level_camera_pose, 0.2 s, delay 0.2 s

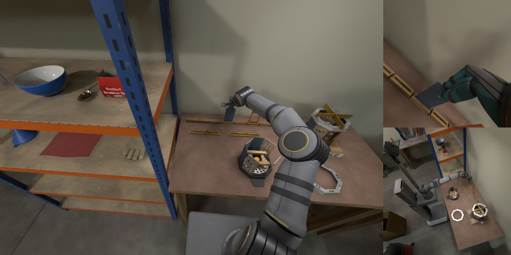R 216 556 650, 1 100 9, 8 -9 99, 0, tips 13 33 105, 19 43 106, 4 44 105. Base. Camera 668, 0 73 68, 100 0 0
R554639412501600509508491599000t500500500i500500500m500500500 B500500500

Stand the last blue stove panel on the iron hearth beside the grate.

R560629409502600509519491598000t501510497i499494498m500498499
